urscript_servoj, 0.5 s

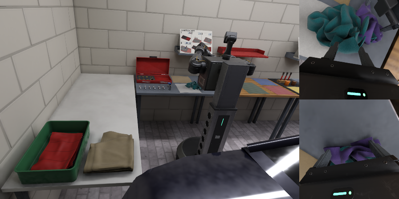R joints 93 2 -126 58 -60 23 6, 628 -115 819, -3 2 -100, -58 -82 0, 110. L joints 109 -21 -118 97 -71 -3 33, 475 -56 904, 39 14 -91, 14 -99 -9, 62. Torso joints 707. Base. Camera -1390 853 1626, 88 -13 -46, -11 -99 7
servoj([1.6295, 0.0329, -2.1935, 1.0152, -1.0502, 0.3967, 0.1062]) # right
rq_move(0) # right
servoj([1.9064, -0.3659, -2.0520, 1.6913, -1.2449, -0.0552, 0.5764]) # left
rq_move(111) # left
set_torso([0.707])
set_base([0.000, 0.000, 0.0000])

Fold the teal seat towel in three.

servoj([1.6187, 0.0313, -2.1960, 1.0099, -1.0432, 0.3898, 0.1054]) # right
servoj([1.8893, -0.3916, -2.0470, 1.6748, -1.2685, -0.0867, 0.5401]) # left
set_base([0.000, 0.000, -0.0001])
